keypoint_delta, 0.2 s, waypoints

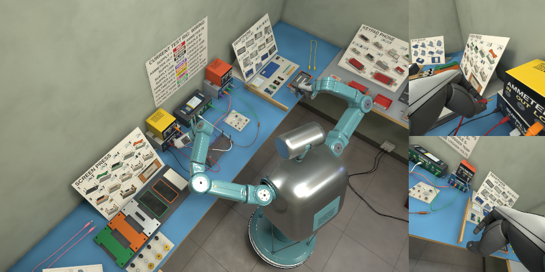R 541 1251 1043, -3 100 -2, -49 1 87, 11, tips 15 29 124, 15 65 125, 6 44 74. L -165 1311 780, -39 83 39, 70 -1 72, 1, tips 16 -34 124, 16 -55 126, 6 -45 63. Base. Camera 1474, -1 85 53, 100 1 0

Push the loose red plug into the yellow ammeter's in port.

R500499500498501504502501496t500500500i500500500m500500500 L493509524483501483493500487t501485495i503516493m500500500 B500500500
